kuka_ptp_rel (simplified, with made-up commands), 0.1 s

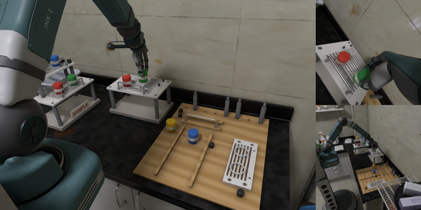R joints 2 35 99 8 -7, 677 -12 225, 0 -7 -100, 100 6 0, 33, tips 15 20 124, 24 69 125, 7 67 125. Torso joints 712. Base. Camera -147 -313 601, 81 24 -53, 25 -97 -6

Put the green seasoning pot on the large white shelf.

PTP_REL {A1 -0.04, A2 0.08, A3 -0.12, A4 0.05, A5 0.03}
GRIP(18.5)
